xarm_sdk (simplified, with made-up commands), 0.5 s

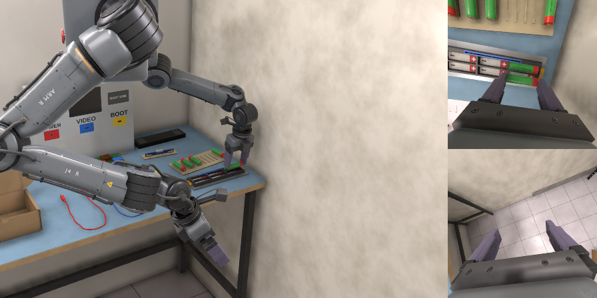R 218 -316 203, 53 11 -84, 16 -99 -3, 94. L 455 345 54, -6 17 -98, 94 35 0, 64. Base. Camera -37 -1276 969, 24 86 -45, 97 -24 6
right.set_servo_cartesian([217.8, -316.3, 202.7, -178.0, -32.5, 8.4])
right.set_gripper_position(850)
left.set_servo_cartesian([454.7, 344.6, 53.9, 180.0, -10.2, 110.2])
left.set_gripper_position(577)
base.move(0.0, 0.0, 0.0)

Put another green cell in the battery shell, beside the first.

right.set_servo_cartesian([217.9, -316.4, 202.8, -178.0, -32.5, 8.4])
left.set_servo_cartesian([455.1, 344.7, 45.5, 179.9, -10.2, 110.3])
left.set_gripper_position(489)
base.move(0.1, -0.1, 0.0)
